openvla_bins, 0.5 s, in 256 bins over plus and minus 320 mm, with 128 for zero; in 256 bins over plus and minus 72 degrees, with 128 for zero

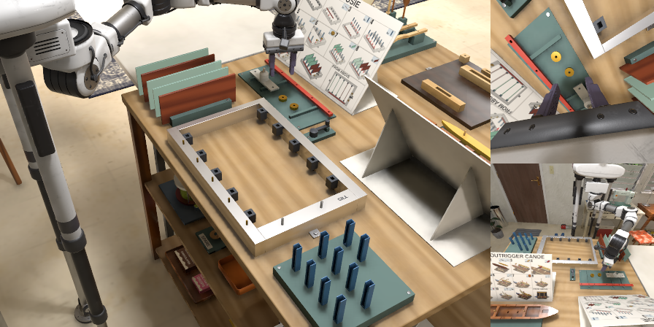R 109 -277 1662, -1 76 65, -98 11 -14, 49. Base. Camera 992, 0 -76 -65

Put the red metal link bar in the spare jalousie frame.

146 125 158 128 105 109 93 128 128 128
